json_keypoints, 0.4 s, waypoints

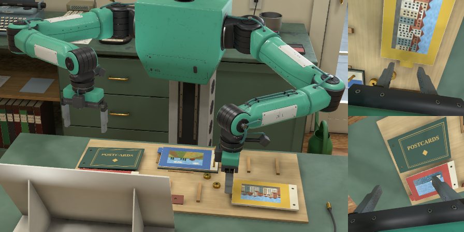R 621 -146 155, 1 0 -100, 0 100 0, 110. L 634 305 46, -1 0 -100, 99 14 -1, 50. Base. Camera 1910 500 915, -86 -24 -45, -28 96 2
{"right": {"points": [620.3, -146.0, 274.6, 621.0, -211.2, 154.7, 620.9, -81.2, 154.6]}, "left": {"points": [634.9, 304.3, 166.1, 668.6, 309.4, 45.8, 599.2, 299.9, 46.4]}, "base": [0.0, 0.0, 0.000]}

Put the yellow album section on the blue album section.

{"right": {"points": [620.9, -146.4, 274.2, 620.8, -211.5, 154.2, 620.8, -81.5, 154.1]}, "left": {"points": [634.4, 304.8, 150.6, 668.6, 309.8, 30.5, 599.2, 300.2, 30.8]}, "base": [0.1, 0.3, 0.000]}
